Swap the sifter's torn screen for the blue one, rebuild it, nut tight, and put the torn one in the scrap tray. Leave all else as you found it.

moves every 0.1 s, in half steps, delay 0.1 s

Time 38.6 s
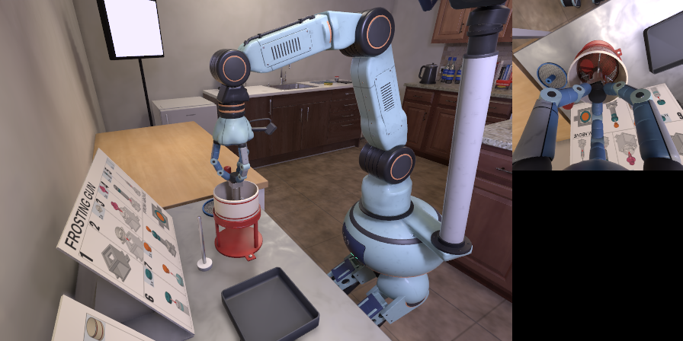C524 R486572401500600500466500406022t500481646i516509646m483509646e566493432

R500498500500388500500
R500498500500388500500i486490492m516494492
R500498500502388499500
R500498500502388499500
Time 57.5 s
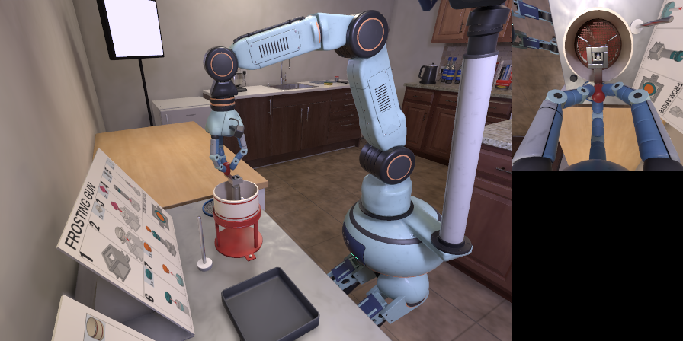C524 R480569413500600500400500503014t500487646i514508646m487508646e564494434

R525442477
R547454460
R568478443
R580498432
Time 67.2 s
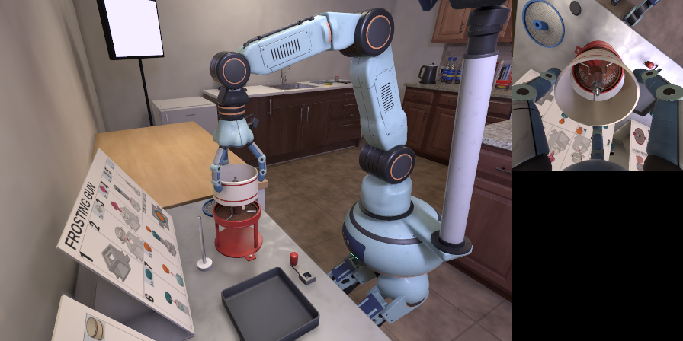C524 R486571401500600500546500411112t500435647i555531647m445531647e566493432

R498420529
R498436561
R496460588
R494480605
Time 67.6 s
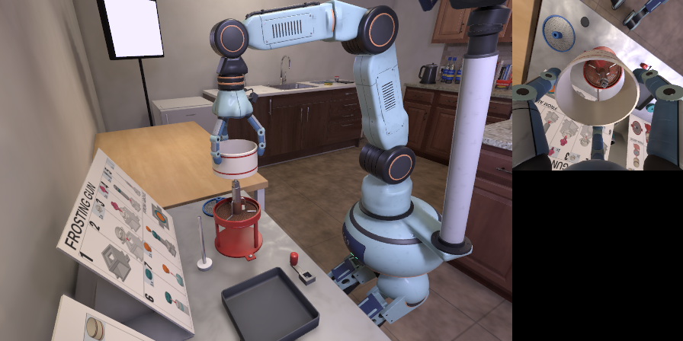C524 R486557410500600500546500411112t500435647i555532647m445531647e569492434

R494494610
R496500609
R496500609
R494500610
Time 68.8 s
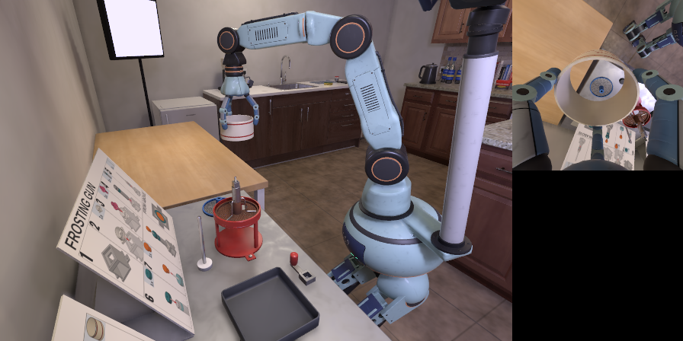C524 R482558480500600499546499411112t500434647i555531647m446531647e563494447

R495558590
R494572578
R496586566
R498596548
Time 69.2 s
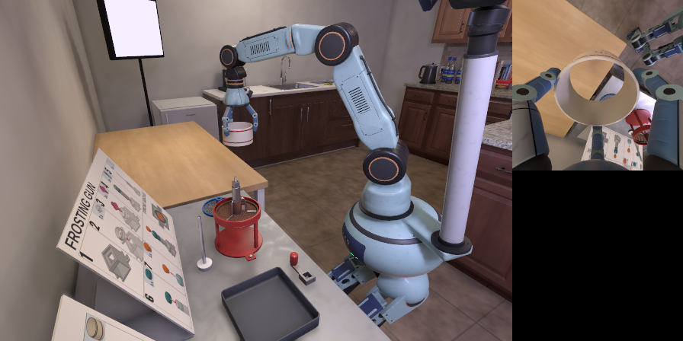C524 R481571499500600499546499411112t500434647i555531647m446531647e556498455

R498602533
R499608520
R499606509
R499596503
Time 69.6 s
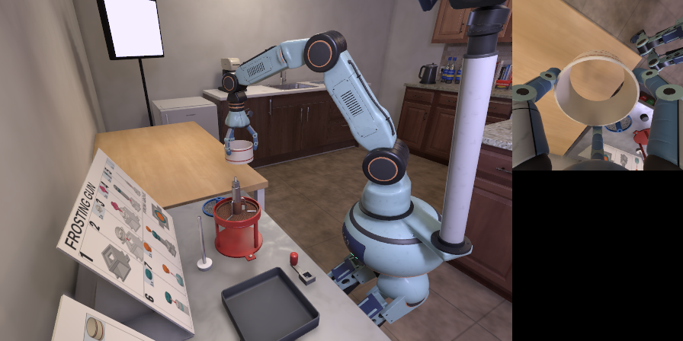C524 R480591506500600500546500411112t500434647i555531647m446531647e550503460

R500582500
R501558497
R501534497i482489500m517488500
R500516500
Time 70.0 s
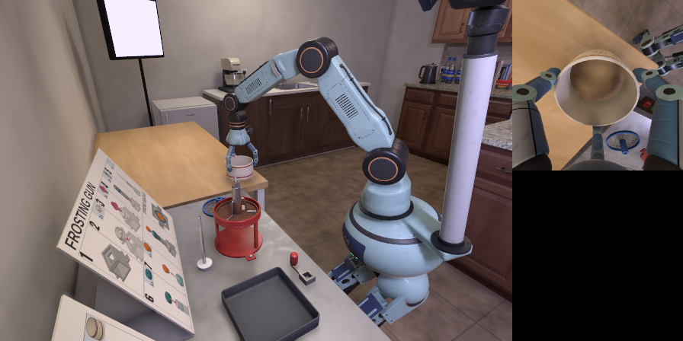C524 R480610506500600500545500411112t500434647i555531647m446531647e545507463

R500506500
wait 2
Rt500511501i487492501m513491501
Rt500504501i496497501m504497501
Rt500499500i501501500m499501500
Rt500497500i503502500m497502500
Rt500495500i504502500m496502500
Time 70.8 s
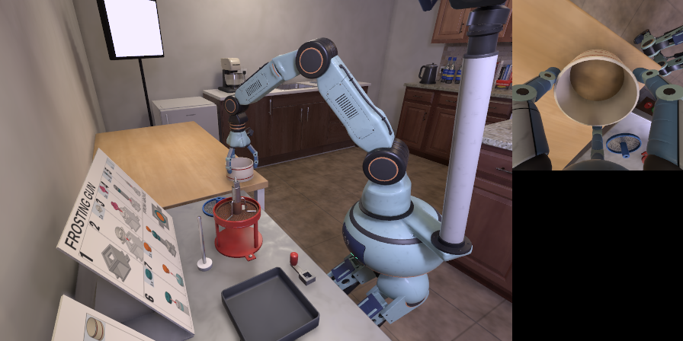C524 R480611506500600501545501411115t500433647i556532647m444531647e545507463

Rt500489500i511507500m489507500
Rt500491500i509506500m491506500
Rt500495500
hold
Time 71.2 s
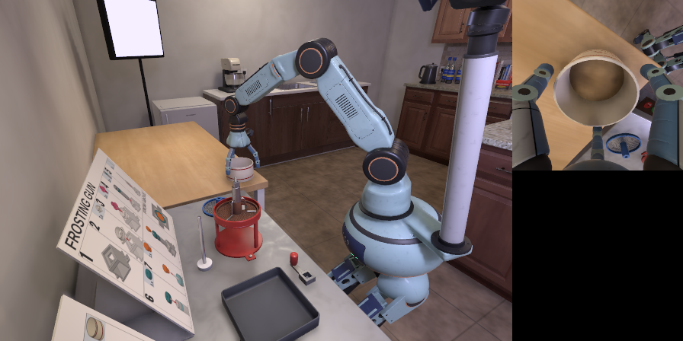C524 R480611506500600500545500411138t500422647i566538647m434538647e545507463

Rt500501500
R500498500
R500484500
R500470500
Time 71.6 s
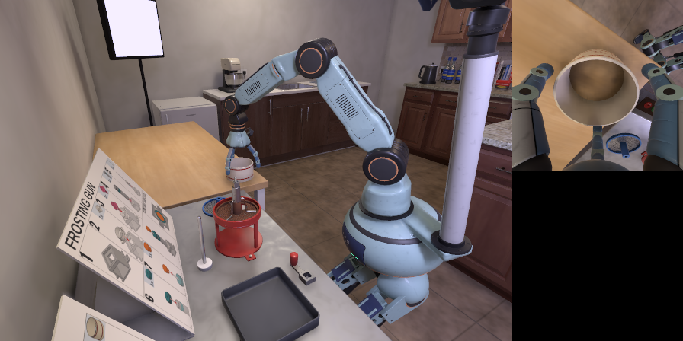C524 R480611506500600500545500411138t500423647i567539647m433538647e545507463

R500464500
R500464500
R498478501
R500494500
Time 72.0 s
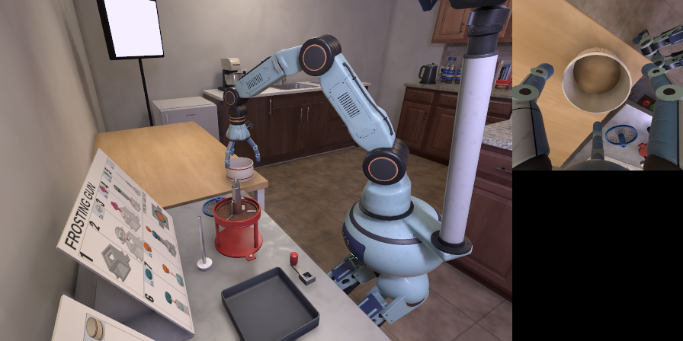C524 R480604506500600500546500411138t500423647i567539647m433538647e547505462

hold
hold
R500482500t500512500i490494500m510495500
R500460500
R499436498i491495499m509495499
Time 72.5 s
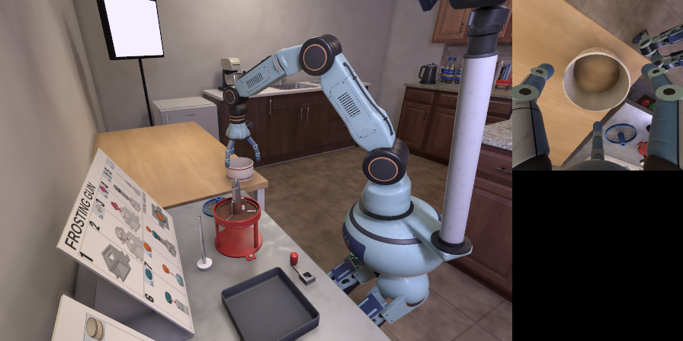C524 R480603506500600500546500411138t500423647i567539647m434538647e547505462

R500418494t500505499i491495499m509495499
R502406484t500504500i491494500m509494500
R502400471t500505500i490494500m510494500
R502404452t500506500i489494500m511494500
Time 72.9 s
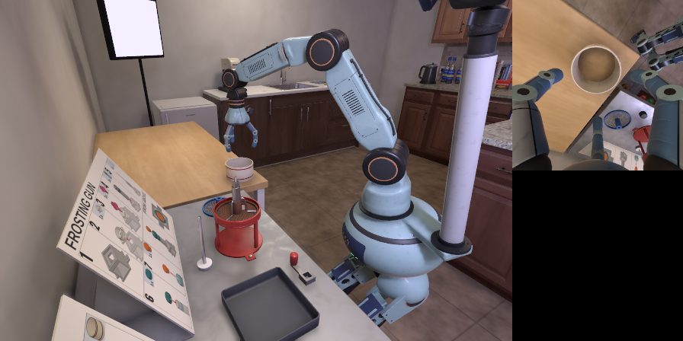C524 R480585504500600500546501411106t500437647i552530646m448530646e552501459

R504414434t500508500i490494500m510494500
R504434419t500508500i490494500m510494500
R504452406t500509500i490494500m510494500
R504468397t500508500i490494500m510494500
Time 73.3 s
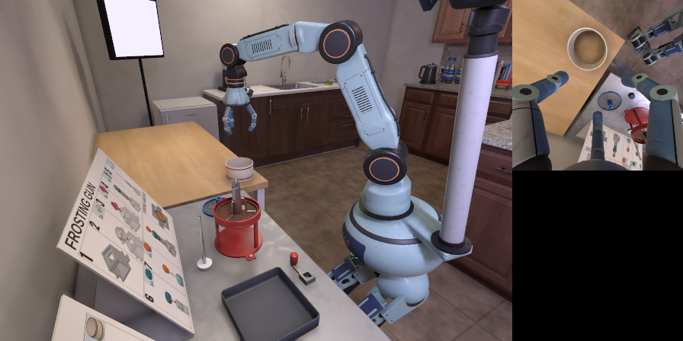C524 R481567491500600501546501411082t500445647i540523647m460523647e559496451

R505482393t500509500i489494500m510494500
R506494390t500512500i491495500m509495500
R504498391t500512500i495498500m504497500
R504500391t500512500i497498500m504498500
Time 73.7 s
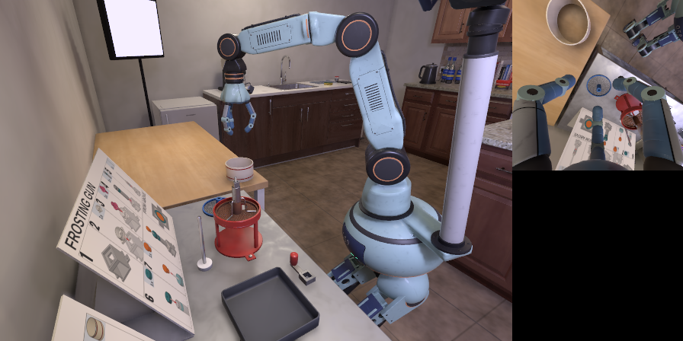C524 R483562468500600501546501411057t500457647i528516647m472516647e566493443

R504502391t500502499i497498499m503498499
R506500390t500505498i491495497m509495497
R506500390t500502500i498499500m502499500
R504500391t500508499i494497498m506497498
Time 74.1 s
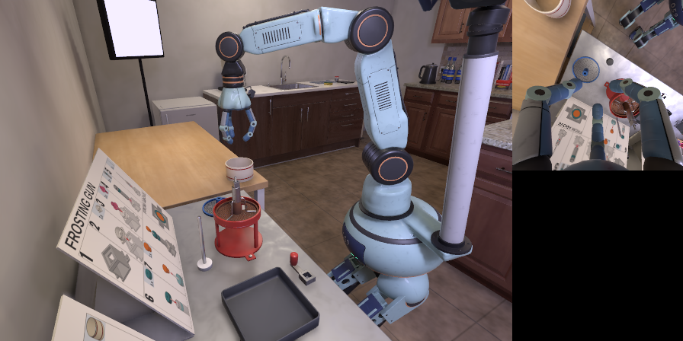C524 R484562444500600501546501411043t500466646i523513646m477513646e570491439

R503502389t500502501i504502502m496502502
R503502389t500501500i500499500m501500500
R504502391t500500501i504502502m496502502
R504510397
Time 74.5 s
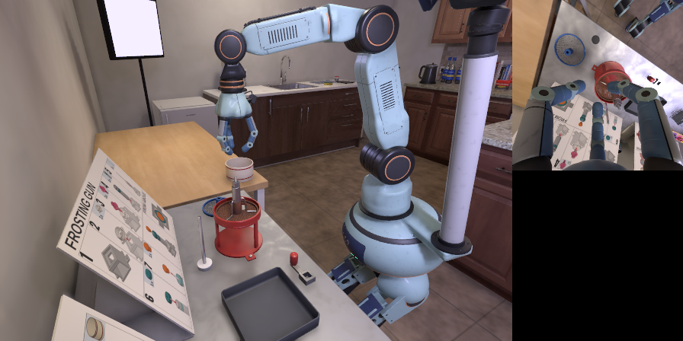C524 R485562423500600501546501411037t500471646i521512646m478512646e570491436

R504522408
R502544441
R499564477498500501500i501501500
R499574496
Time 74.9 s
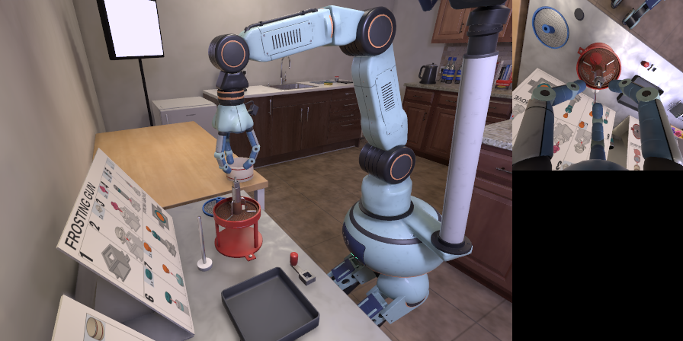C524 R486567401501600501546501411040t500471647i524514647m476514647e567493432

R500570500
R500556500
R500538500
R501518502
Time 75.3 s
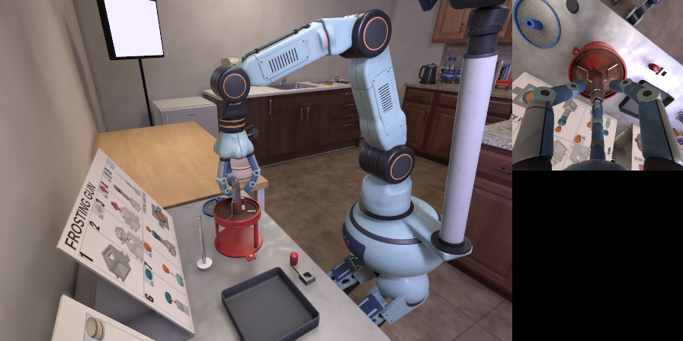C524 R486580401501600500546500411041t500471647i525514647m476514647e564494431

hold
R500500500
hold
Rt500505500i495497500m505497500
hold
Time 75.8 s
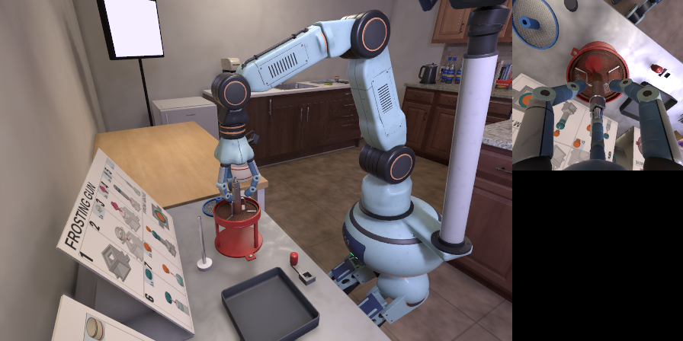C524 R486584401500600500546500411041t500471647i525514647m476514647e563494431

Rt500505500i495497500m505497500
Rt500505500i495497500m505497500
Rt500505500i495497500m505497500
Rt500505500i495497500m505497500
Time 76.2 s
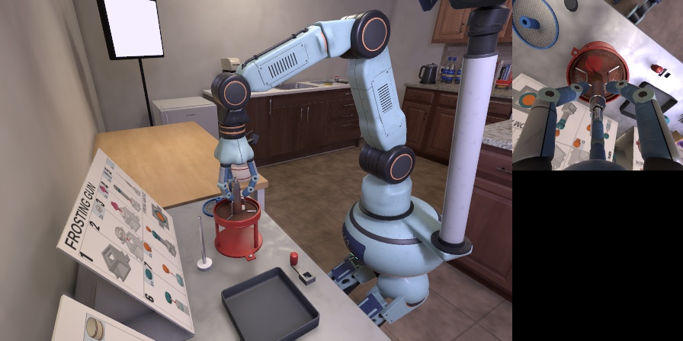C524 R486584401500600500546500411029t500477647i519511647m481511647e563494431

Rt500505500i495497500m506497500
Rt500505500i494497500m506497500
Rt500502499i496498498m504498498
Rt500507496i490494494m510494494
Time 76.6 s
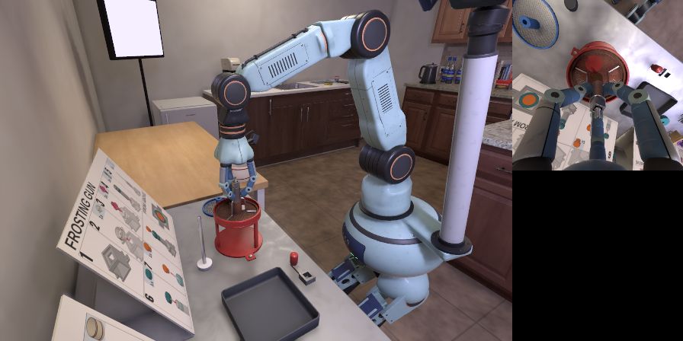C524 R486584401500600500546500411019t500482647i515509648m486508648e563494431

Rt500512494i484490490m516491490
Rt500513493i483490489m517490489
R500496500i483491490
R500480500
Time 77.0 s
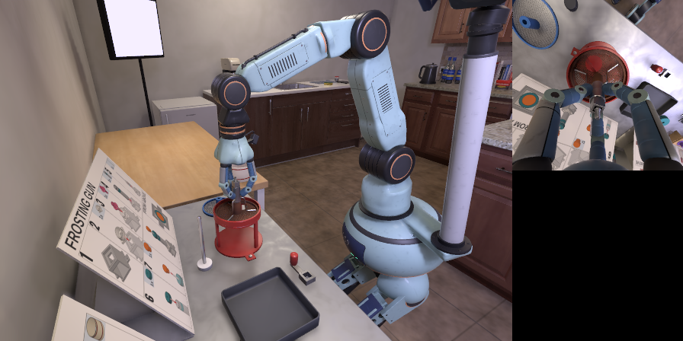C524 R486584401500600500546500411016t500483646i514508647m487508647e563494431

R500462500
R500446500
R500434500
R500430500
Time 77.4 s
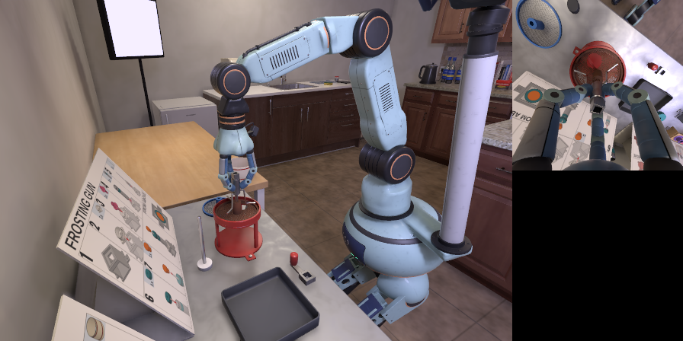C524 R486576401500600500546500411016t500483646i514507646m487508646e565494432

R499430503
R494428513
R489430528
R477450556
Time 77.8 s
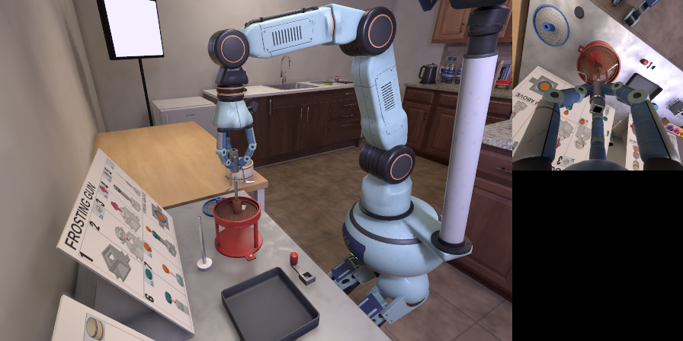C524 R486561402500600500546500411016t500483646i514507646m487508646e567493433

R466474582
R460492595
R458498600
R458500600m515490491
